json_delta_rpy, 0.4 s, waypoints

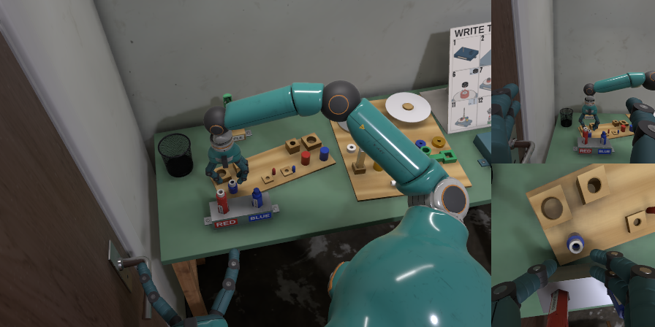R 586 -60 86, -3 -2 -100, -70 -71 3, 40, tips 0 -29 146, 12 28 147, -12 28 147. L 317 295 428, 77 -63 11, -63 -78 -3, 126, tips 0 75 145, 12 -74 147, -12 -74 147. Base. Camera 11 456 1068, 45 -46 -77, -76 -65 -6

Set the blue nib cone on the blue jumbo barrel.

{"right": {"position": {"x": 6.4, "y": -12.2, "z": -5.0}, "rotation": {"roll": -0.3, "pitch": -0.3, "yaw": -2.7}, "thumb": {"thumb_x": 0.0, "thumb_y": -0.7, "thumb_z": -0.1}, "index": {"index_x": 0.0, "index_y": -0.1, "index_z": -0.1}, "middle": {"middle_x": 0.0, "middle_y": 0.6, "middle_z": -0.1}}, "left": {"position": {"x": 0.2, "y": -0.2, "z": 0.0}}, "base": {"forward": 0.0, "left": -0.1, "turn_left": 0.0}}
